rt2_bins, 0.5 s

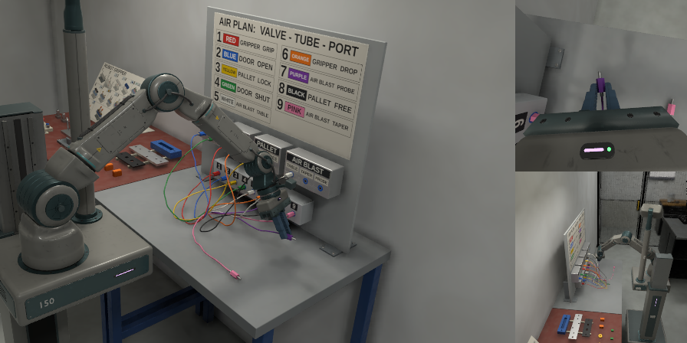R 299 594 937, 48 14 -87, 27 -96 0, 15. Base. Camera 1134 -385 1686, -65 65 -40, 68 73 8

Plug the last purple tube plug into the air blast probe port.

0 137 129 169 128 128 200 255 128 128 128
